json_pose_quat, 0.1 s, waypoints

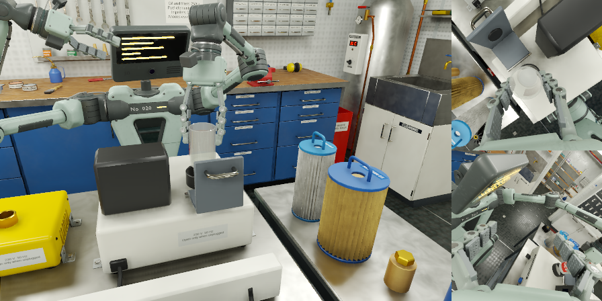R 335 -97 357, -18 89 -41, 87 34 35, 116. L 667 73 213, 27 -13 -95, -43 -90 0, 55. Camera 1268 -69 450, -87 28 -40, 30 95 1
{"right": {"position": [0.335, -0.097, 0.357], "rotation": [0.344, -0.392, -0.744, -0.418], "gripper": 0.116}, "left": {"position": [0.667, 0.073, 0.213], "rotation": [0.032, 0.964, -0.219, 0.148], "gripper": 0.055}}

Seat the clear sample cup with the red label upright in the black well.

{"left": {"position": [0.670, 0.069, 0.208], "rotation": [0.033, 0.963, -0.220, 0.153], "gripper": 0.051}}
